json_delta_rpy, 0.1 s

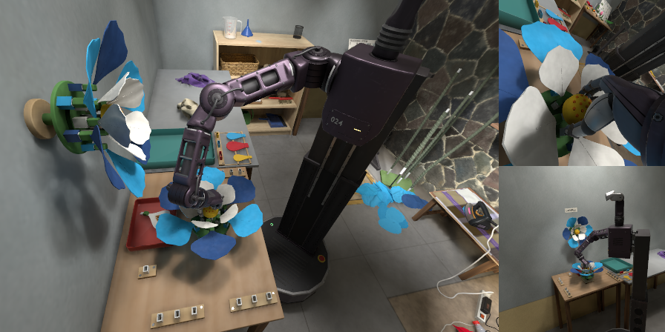R 425 -261 145, 1 0 -100, -100 8 0, 60, tips 13 3 104, 20 76 105, 5 76 106, -9 34 55, -18 33 50. Base. Camera 742 70 809, -61 -37 -70, -60 80 10

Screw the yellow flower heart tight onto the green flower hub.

{"arm": {"rotation": {"roll": -0.2, "pitch": -0.1, "yaw": 11.6}}}
